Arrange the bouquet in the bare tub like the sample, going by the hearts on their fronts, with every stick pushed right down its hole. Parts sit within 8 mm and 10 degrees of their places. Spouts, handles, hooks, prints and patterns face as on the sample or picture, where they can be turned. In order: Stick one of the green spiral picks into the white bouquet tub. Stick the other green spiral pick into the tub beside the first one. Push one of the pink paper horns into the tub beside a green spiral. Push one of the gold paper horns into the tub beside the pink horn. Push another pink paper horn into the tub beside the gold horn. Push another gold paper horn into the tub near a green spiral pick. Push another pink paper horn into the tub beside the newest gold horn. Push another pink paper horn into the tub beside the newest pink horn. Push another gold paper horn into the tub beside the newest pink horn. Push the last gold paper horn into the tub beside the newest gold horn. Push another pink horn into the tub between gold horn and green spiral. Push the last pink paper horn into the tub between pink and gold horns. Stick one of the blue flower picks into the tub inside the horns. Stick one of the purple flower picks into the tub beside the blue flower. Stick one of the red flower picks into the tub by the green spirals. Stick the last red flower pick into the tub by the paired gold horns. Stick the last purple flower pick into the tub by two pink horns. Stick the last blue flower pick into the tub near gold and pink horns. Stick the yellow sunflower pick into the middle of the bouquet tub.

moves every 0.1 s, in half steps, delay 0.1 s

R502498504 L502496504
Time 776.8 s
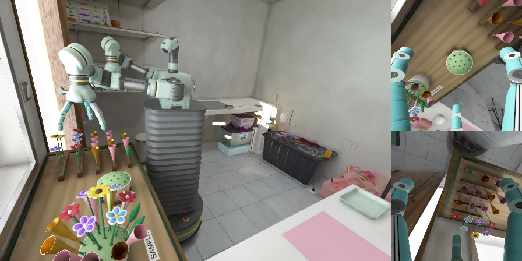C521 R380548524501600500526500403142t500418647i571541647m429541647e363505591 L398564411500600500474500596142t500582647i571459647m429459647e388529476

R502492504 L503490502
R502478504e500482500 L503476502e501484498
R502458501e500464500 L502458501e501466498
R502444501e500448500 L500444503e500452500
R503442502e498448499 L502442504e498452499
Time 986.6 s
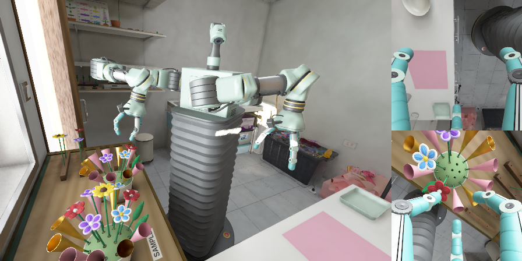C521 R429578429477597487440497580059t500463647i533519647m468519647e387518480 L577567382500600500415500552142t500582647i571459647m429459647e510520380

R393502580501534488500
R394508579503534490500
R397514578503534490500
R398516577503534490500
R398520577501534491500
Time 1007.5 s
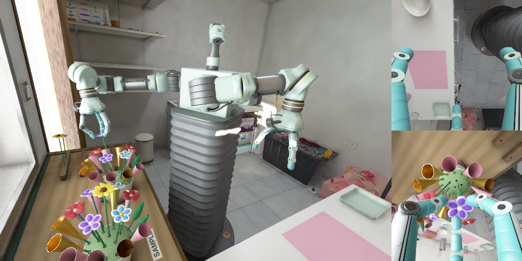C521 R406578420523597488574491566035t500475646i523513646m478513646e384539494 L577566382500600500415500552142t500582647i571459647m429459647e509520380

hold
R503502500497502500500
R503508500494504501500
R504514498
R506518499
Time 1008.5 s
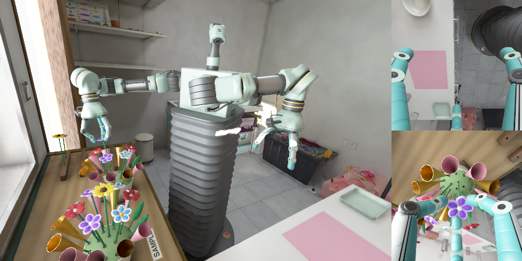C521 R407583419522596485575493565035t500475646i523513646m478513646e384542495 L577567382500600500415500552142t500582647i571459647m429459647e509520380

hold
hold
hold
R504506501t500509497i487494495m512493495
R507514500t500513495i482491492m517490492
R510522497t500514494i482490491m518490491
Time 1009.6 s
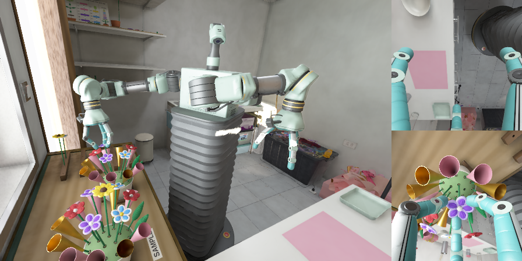C521 R409589417522596485575493565034t500475646i522512645m479512646e385546494 L577566382500600500415500552142t500582647i571459647m429459647e509520380

hold
R507510500503500500500
hold
hold
R504504501t500511496i486493495m513493495
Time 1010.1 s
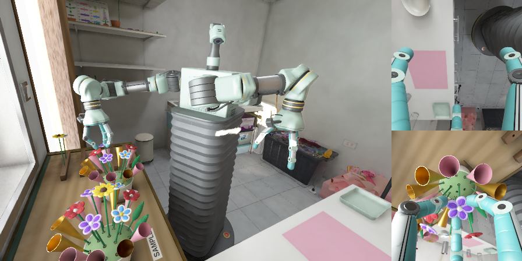C521 R409589417522596485576493565034t500475646i522512645m479512645e385546494 L577566382500600500415500552142t500582647i571459647m429459647e509520380

R503500502t500504499i495498499m505497499
R503498502t500499500i501500500m499500500
R502492504t500498500i502501500m499501500
R499480504500500500500t500497500i502501500m498501500
R493462510500502500500t500496500i503502500m497502500
R478444516502516501500t500490500i508505500m491505500
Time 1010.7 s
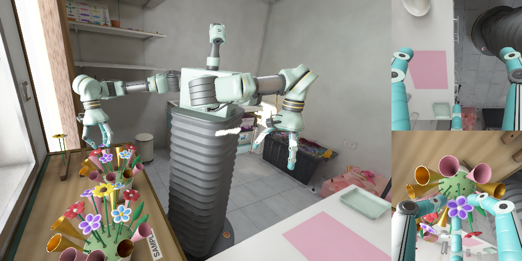C521 R408587418523596486576492565041t500471646i526514646m476514646e385544494 L577567382500600500415500552142t500582647i571459647m429459647e509520380

R465436524504530501500
R452444532507542500500
R447456536507546500500m497502500
R440470538509548501500
R439480540509548501500i500501501
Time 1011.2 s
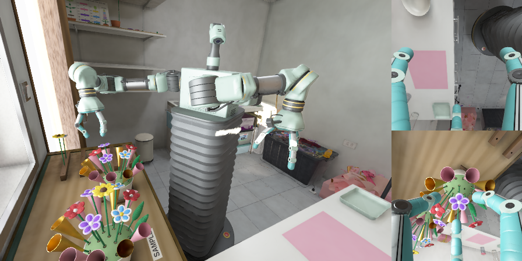C521 R399577423519597484589490544059t500463646i533518646m468518646e383538501 L577566382500600500415500552142t500582647i571459647m429459647e509520380

R436486540509548501500
R437490543509548501500t500499500
R435492542509546501500
R435496542509546501500
R434500544509546501500
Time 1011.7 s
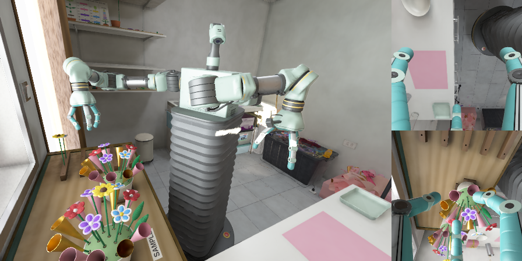C521 R385575432513598485599489510060t500462646i533519647m467519646e383536509 L577566382500600500415500552142t500582647i571459647m429459647e509520380

R432502543508548503500
R431504544508548503500
R431508544508548503500
R430510546509546501500
R429514547509546501500
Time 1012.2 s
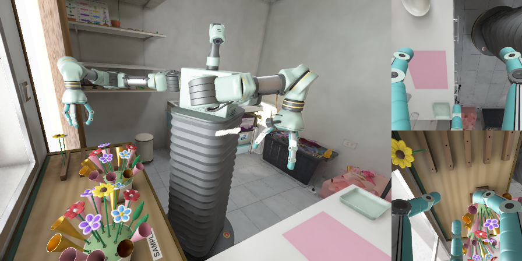C521 R369576442507599488596490474060t500462646i533519647m467519646e383535516 L577566382500600500415500552142t500582647i571459647m429459647e509520380

R427516546509548501500
R427520546508548503500
R426522545508548503500
R426526545509546501500
R426530545509546501500
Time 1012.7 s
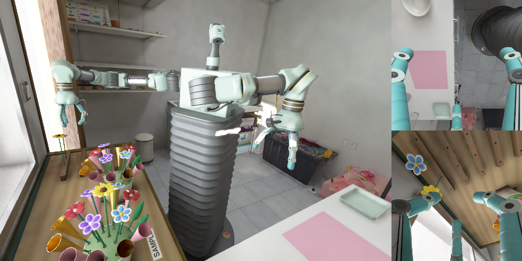C521 R351582453502600493579494439060t500462646i533519647m467519646e383535518 L577566382500600500415500552142t500582647i571459647m429459647e509520380

R427536543509546501500
R428544542508546503500
R433550538508546503500
R451554531506542502500
R468550521506534502500
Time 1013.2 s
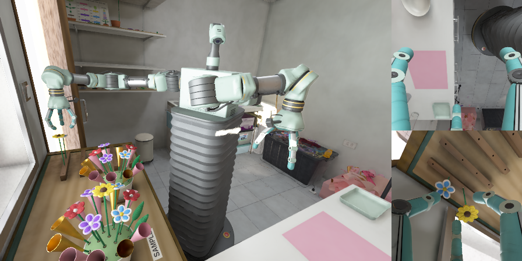C521 R336591461501600498556498417060t500462646i533519647m467519646e383538515 L577566382500600500415500552142t500582647i571459647m429459647e510520380

R485534511503520502500
hold
hold
hold
hold
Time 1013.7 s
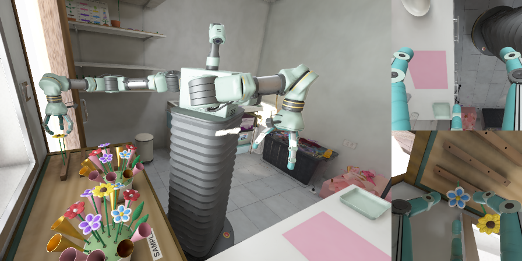C521 R333597463500600500545500411060t500462646i533519647m467519646e383540514 L577566382500600500415500552142t500582647i571459647m429459647e510520380

R504496501
R503504502500498500500
R504516505500496500500
R504528508501494498500
R505532506
R505526504500498500500
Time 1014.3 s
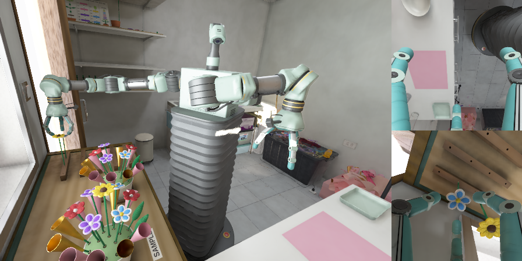C521 R333600464500600500548500412060t500462646i533519647m467519646e383542514 L577566382500600500415500552142t500582647i571459647m429459647e510520380

R504514501
hold
hold
hold
hold
hold
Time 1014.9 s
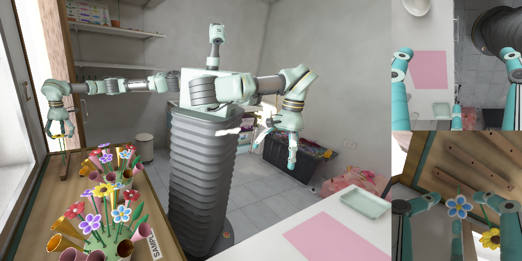C521 R333603464500600500548500412060t500462646i533519647m467519646e384543514 L577566382500600500415500552142t500582647i571459647m429459647e510520380

hold
R504496501
hold
hold
R504496501
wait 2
Rt500507501i492495500m507496501
Rt500511501i489493500m510495501
Rt500512500i489493499m510494500
Rt500503499i496498499m504498499
Rt500505498i493496497m507496497
Rt500508497i489494495m511494495
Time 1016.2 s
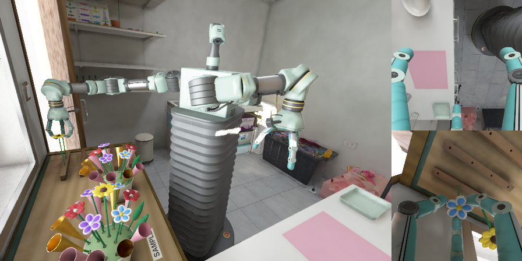C521 R333603464500600500548500412040t500472647i523513647m475514647e384543514 L577566382500600500415500552142t500582647i571459647m429459647e510520380

Rm511494496
hold
Rt500504499i493497498m506497498
hold
Rm506498498
hold
R504484501
R503462502
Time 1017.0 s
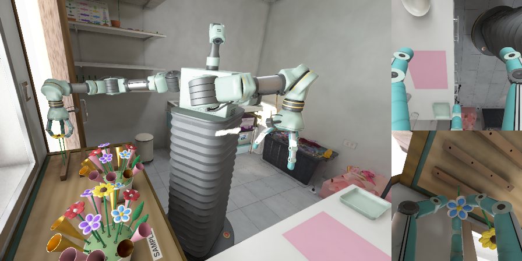C521 R333603464500600500548500412036t500474646i523513646m477513646e384543514 L577566382500600500415500552142t500582647i571459647m429459647e510520380

R505436504
R508418503499498502500
R526406501497492500500
R553402499494486501500
R581402494493480503500
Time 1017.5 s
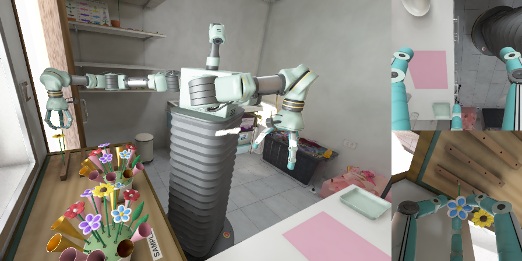C521 R338585464500600498552499415036t500474646i523513646m477513646e383536518 L577566382500600500415500552142t500582647i571459647m429459647e510520380

R600408491492478504500i491496497m507497498
R609416485492478504500t500505498i490495496m508497497
R614424481493478503500t500506498i489495496m509496497
R618430477493478503500m510496497
R619434472492478501500
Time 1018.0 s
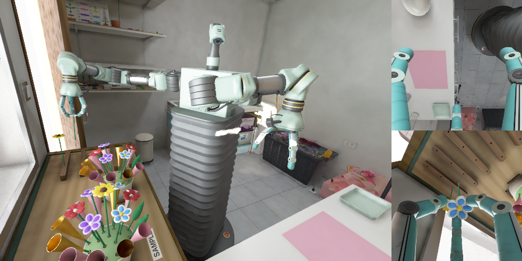C521 R359569460497600493565497424036t500474646i522512646m477513646e384531528 L577566382500600500415500552142t500582647i571459647m429459647e510520380

R621440469492478501500
R622444467492476501500
R625450464493474503500
R627456461492474504500
R628464456490474503500
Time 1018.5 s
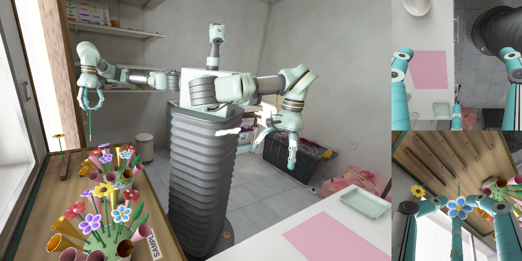C521 R385558452496599486577495437036t500474646i522512646m477513646e384528524 L577566382500600500415500552142t500582647i571459647m429459647e509520380

R627474454490474503500
R625486452490474503500e494516417 Le496506502
R625500450490474503500
R621518449490472503500t500505498i491496496m508497497
R613540446490472503500t500503499i492497497m506498498
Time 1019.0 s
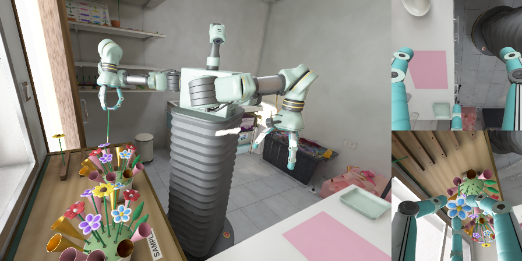C521 R413557440496597478589494456036t500474646i522512646m477513646e382531507 L577567382500600500415500553142t500582647i571459647m429459647e509521380

R591566449492476504500
R562590456493482503500
R533596465496488502500m507498498
R513582475
R506556485t500505498i491496497m508498497
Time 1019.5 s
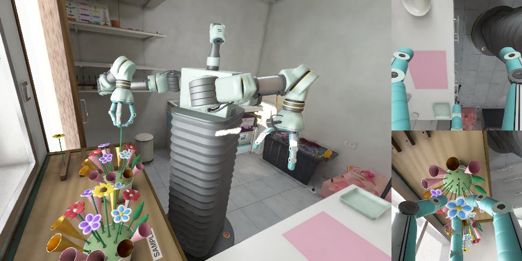C521 R424573431497597475594494466036t500474646i522513646m477513646e384544496 L577567382500600500415500552142t500582647i571459647m429459647e509520380

Rt500504498i493497497m507498497
hold
R502498501t500503499m507498498
Ri492496497
Rt500504499i491496497m508497498
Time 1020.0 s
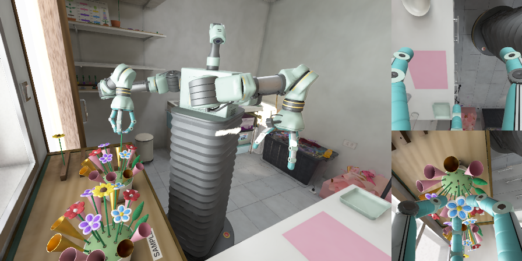C521 R424577430497597474594494466036t500474646i523513646m477514646e385546496 L577567382500600500415500552142t500582647i571459647m429459647e509520380

Rt500503499i492496497m507498498
hold
R502498501i492497497
hold
R502498501
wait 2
R500508500498500499500
R501520498497500500500
R501528496
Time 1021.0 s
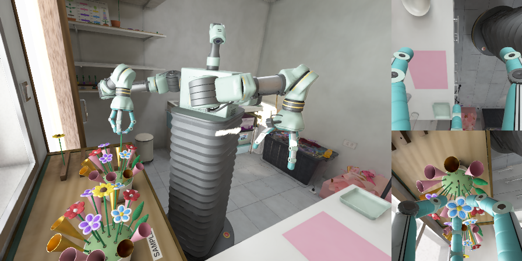C521 R423579430497596474594493466036t500474646i523513646m477514646e385547497 L577567382500600500415500552142t500582647i571459647m429459647e509520380

R502526494
R502522494
R502518494
hold
Rt500504499i491496497m508497497
